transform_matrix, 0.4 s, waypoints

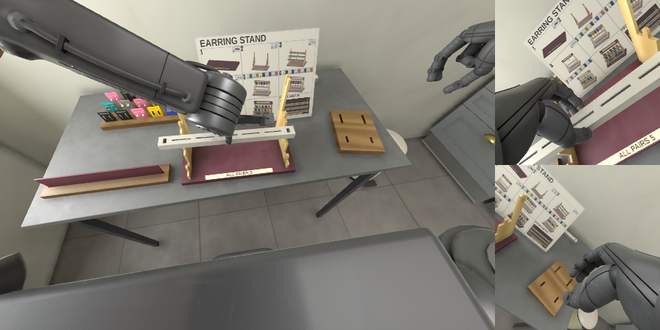R 362 -400 1098, 0 0 -100, 100 1 0, 22, tips 13 22 104, 19 56 105, 6 57 105, -8 34 56, -18 32 50. L 419 -4 950, 0 1 -100, -100 -4 0, 21, tips 12 -21 104, 21 -54 105, 6 -55 105, -8 -33 49, -17 -32 45. Base. Camera 119 -12 1299, 51 -7 -86, -14 -99 0
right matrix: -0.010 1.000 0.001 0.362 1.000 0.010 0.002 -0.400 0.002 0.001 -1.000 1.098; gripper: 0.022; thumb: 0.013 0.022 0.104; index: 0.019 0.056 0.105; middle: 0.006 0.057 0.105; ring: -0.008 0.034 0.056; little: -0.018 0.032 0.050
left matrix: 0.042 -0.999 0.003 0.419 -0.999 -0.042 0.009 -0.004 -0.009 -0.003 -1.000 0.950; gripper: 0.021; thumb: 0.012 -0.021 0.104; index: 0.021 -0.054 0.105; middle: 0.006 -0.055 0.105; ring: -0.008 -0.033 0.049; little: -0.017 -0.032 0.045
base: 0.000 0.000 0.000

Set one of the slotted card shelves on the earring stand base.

right matrix: -0.010 1.000 0.002 0.362 1.000 0.010 0.003 -0.399 0.003 0.002 -1.000 1.098; thumb: 0.012 0.022 0.104; ring: -0.009 0.034 0.055; little: -0.018 0.033 0.050
left matrix: 0.038 -0.999 0.001 0.405 -0.999 -0.038 0.002 -0.023 -0.002 -0.001 -1.000 0.872; gripper: 0.007; thumb: 0.017 -0.053 0.091; index: 0.018 -0.037 0.099; middle: 0.004 -0.042 0.099
